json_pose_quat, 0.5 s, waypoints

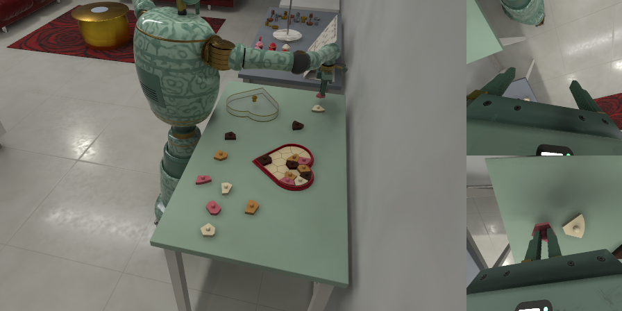R 574 -429 937, 0 -1 -100, -73 -69 1, 13. L 334 300 1219, 0 0 -100, 0 100 0, 110. Base. Camera -805 -1167 1842, 53 52 -67, 71 -70 1
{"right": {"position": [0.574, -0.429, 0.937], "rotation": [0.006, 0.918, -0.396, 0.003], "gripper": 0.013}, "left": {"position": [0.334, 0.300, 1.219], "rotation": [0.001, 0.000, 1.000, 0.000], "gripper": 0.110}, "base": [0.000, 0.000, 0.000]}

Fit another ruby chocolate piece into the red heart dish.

{"right": {"position": [0.401, -0.506, 0.951], "rotation": [-0.001, 0.992, -0.128, -0.002], "gripper": 0.000}, "left": {"position": [0.334, 0.300, 1.220]}}
